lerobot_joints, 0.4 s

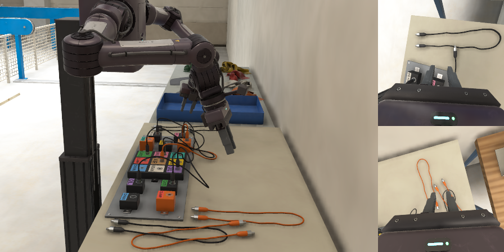R joints -16 79 12 116 -72 -23 -62, 442 -416 252, 37 -6 -93, -17 -99 0, 25. L joints 71 72 -106 110 -84 -19 48, 273 404 126, -28 27 -92, 96 14 -25, 32. Torso joints 926. Base. Camera 385 -1541 670, -5 95 -31, 100 6 2
{"right_j1.pos": -15.5, "right_j2.pos": 78.7, "right_j3.pos": 12.3, "right_j4.pos": 116.1, "right_j5.pos": -71.9, "right_j6.pos": -22.5, "right_j7.pos": -62.4, "right_grip.pos": 23, "left_j1.pos": 71.1, "left_j2.pos": 72.0, "left_j3.pos": -105.6, "left_j4.pos": 110.4, "left_j5.pos": -83.6, "left_j6.pos": -19.2, "left_j7.pos": 48.3, "left_grip.pos": 29, "t1.pos": 926.3, "forward.pos": 0.0, "left.pos": 0.0, "turn_left.pos": 0.0}

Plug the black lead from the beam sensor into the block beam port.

{"right_j1.pos": -15.8, "right_j2.pos": 78.9, "right_j3.pos": 12.6, "right_j4.pos": 116.2, "right_j5.pos": -71.8, "right_j6.pos": -22.5, "right_j7.pos": -62.4, "right_grip.pos": 23, "left_j1.pos": 80.4, "left_j2.pos": 42.0, "left_j3.pos": -134.2, "left_j4.pos": 99.6, "left_j5.pos": -83.6, "left_j6.pos": -23.2, "left_j7.pos": 81.3, "left_grip.pos": 29, "t1.pos": 926.2, "forward.pos": 0.1, "left.pos": 0.0, "turn_left.pos": 0.0}
